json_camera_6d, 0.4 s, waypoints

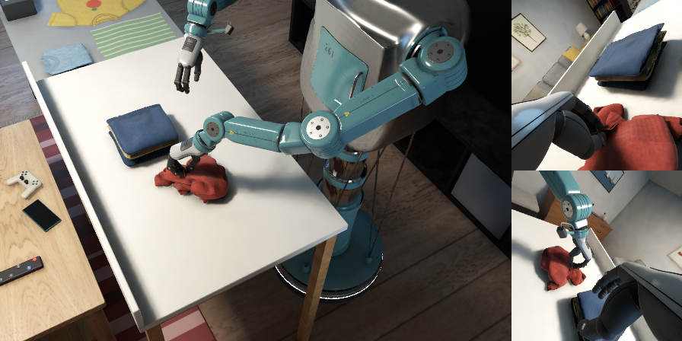R -191 -257 1496, -6 71 71, -41 63 -66, 50, tips 15 15 124, 21 79 125, 4 79 125. L -200 -1 1463, -2 65 76, 100 1 2, 1, tips 16 -42 120, 20 -57 123, 4 -59 122. Base. Camera 1171, 3 -65 -76
{"right": {"position": [-0.191, -0.257, 1.496], "rotation": [0.908, 0.335, -0.253, -0.414, 0.625, -0.661], "gripper": 0.050, "thumb": [0.015, 0.015, 0.124], "index": [0.021, 0.079, 0.125], "middle": [0.004, 0.079, 0.125]}, "left": {"position": [-0.200, -0.001, 1.463], "rotation": [-0.009, -0.764, 0.645, 1.000, 0.008, 0.024], "gripper": 0.001, "thumb": [0.016, -0.042, 0.120], "index": [0.020, -0.057, 0.123], "middle": [0.004, -0.059, 0.122]}, "base": [0.000, 0.000, 0.000]}

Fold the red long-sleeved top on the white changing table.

{"right": {"position": [-0.191, -0.257, 1.496], "rotation": [0.903, 0.342, -0.261, -0.426, 0.620, -0.659], "gripper": 0.050, "thumb": [0.015, 0.014, 0.124], "index": [0.021, 0.080, 0.125], "middle": [0.004, 0.080, 0.125]}, "left": {"position": [-0.198, -0.001, 1.463], "rotation": [-0.019, -0.765, 0.644, 1.000, 0.000, 0.029], "gripper": 0.000, "thumb": [0.017, -0.056, 0.116], "index": [0.021, -0.045, 0.120], "middle": [0.004, -0.053, 0.122]}, "base": [0.000, -0.001, -0.001]}
